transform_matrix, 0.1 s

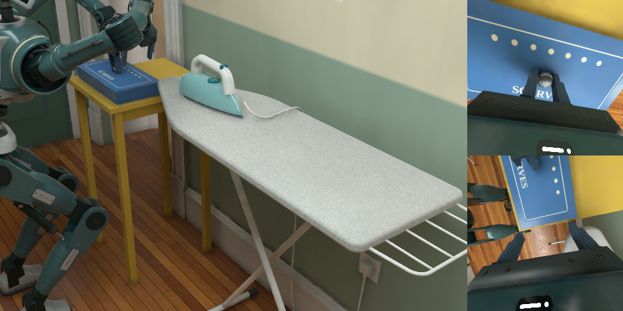R 400 -145 162, 1 34 -94, 100 0 1, 88. L 403 43 66, 10 0 -100, 1 -100 0, 27. Base. Camera -471 -1943 809, 52 72 -46, 81 -58 0
right matrix: -0.006 1.000 0.005 0.400 0.940 0.004 0.342 -0.145 0.342 0.007 -0.940 0.162; gripper: 0.088
left matrix: 0.995 0.009 0.099 0.403 0.009 -1.000 -0.004 0.043 0.099 0.004 -0.995 0.066; gripper: 0.027
base: 0.000 0.000 0.000

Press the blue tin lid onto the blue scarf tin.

right matrix: -0.006 1.000 0.005 0.401 0.940 0.004 0.342 -0.145 0.342 0.007 -0.940 0.162
left matrix: 0.995 0.009 0.095 0.403 0.009 -1.000 -0.006 0.043 0.094 0.007 -0.996 0.066; gripper: 0.056
